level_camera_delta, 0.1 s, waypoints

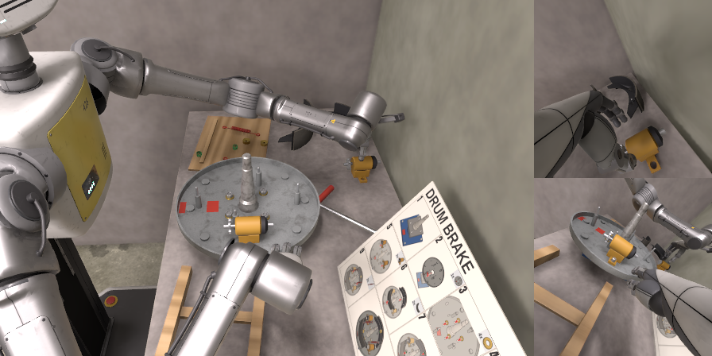R 25 725 471, 0 100 1, 11 -1 99, 39, tips 31 105 101, 29 155 105, 6 165 110, -19 156 105. L 277 705 955, 14 99 2, 12 0 -99, 57, tips 13 -14 134, 25 -87 135, 7 -88 136, -11 -43 71. Base. Camera 804, 0 65 76, 100 0 0

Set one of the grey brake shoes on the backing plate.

R487501500499501500499t500500500i500500500m499497503r500500501 L500500500500500500501t500499500i500500500m500499500r500500500 B512499500
